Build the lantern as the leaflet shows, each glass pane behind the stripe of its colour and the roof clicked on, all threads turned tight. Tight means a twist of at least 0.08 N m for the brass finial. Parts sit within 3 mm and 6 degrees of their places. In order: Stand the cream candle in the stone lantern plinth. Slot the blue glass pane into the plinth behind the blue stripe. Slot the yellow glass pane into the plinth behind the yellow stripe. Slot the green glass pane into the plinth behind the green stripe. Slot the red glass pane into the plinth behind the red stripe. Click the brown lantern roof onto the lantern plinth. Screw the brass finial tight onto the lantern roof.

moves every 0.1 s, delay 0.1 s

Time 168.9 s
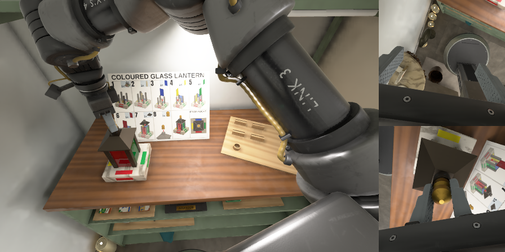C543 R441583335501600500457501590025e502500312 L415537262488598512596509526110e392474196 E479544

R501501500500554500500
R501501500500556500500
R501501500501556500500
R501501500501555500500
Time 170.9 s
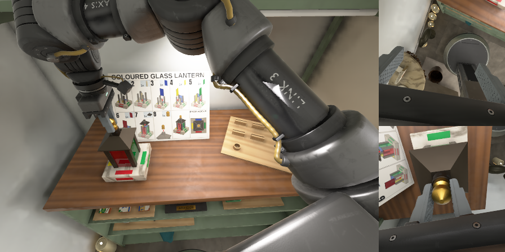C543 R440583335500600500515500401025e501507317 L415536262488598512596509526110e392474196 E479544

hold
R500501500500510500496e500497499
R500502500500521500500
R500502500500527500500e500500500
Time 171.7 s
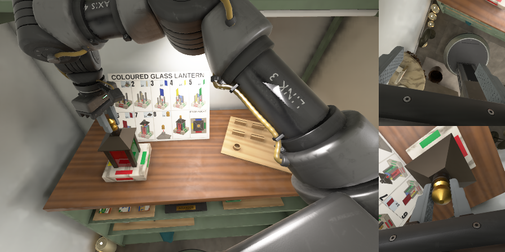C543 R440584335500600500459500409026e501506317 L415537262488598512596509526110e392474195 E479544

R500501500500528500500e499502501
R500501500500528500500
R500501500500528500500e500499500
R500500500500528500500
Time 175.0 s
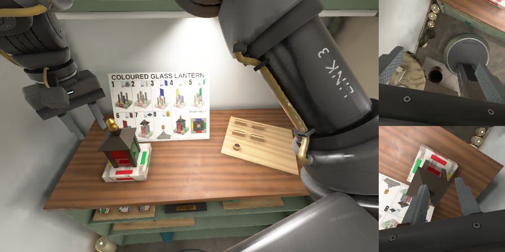C543 R442566314500600500430500428040e506493308 L415537262488598512596509526110e392474196 E479544

hold
hold
hold
hold
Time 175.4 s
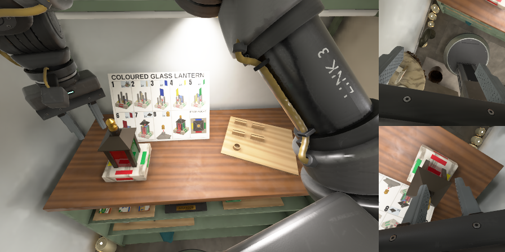C543 R442566314500600500430500428040e506493308 L415537262488598512596509526110e392474196 E479544

hold
hold
hold
hold
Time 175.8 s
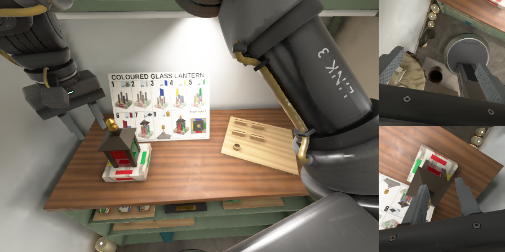C543 R442566314500600500430500428040e506493308 L415537262488598512596509526110e392474196 E479544

done
